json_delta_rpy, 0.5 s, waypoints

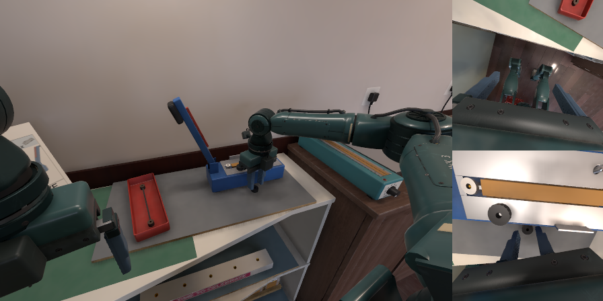R 484 -364 47, 1 0 -100, 11 -99 0, 32. L 296 60 203, 0 0 -100, 0 -100 0, 110. Base. Camera 108 -44 450, 75 -42 -50, -49 -87 0

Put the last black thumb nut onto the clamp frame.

{"right": {"position": {"x": 0.3, "y": 0.0, "z": -18.9}}, "left": {"position": {"x": 0.1, "y": -0.3, "z": -0.2}}, "base": {"forward": -0.2, "left": -0.1, "turn_left": 0.0}}
